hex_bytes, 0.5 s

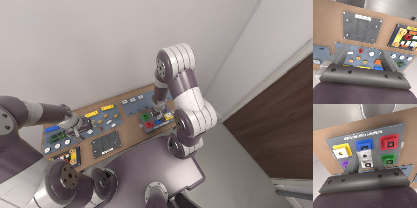R 16 673 338, 0 100 1, -91 1 -42, 39. L -366 580 188, 0 100 0, -90 0 -43, 94. Base. Camera 744, 0 84 55, 100 0 0

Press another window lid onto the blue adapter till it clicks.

86F8138217F28037E4B337FC801802800800800000800800800
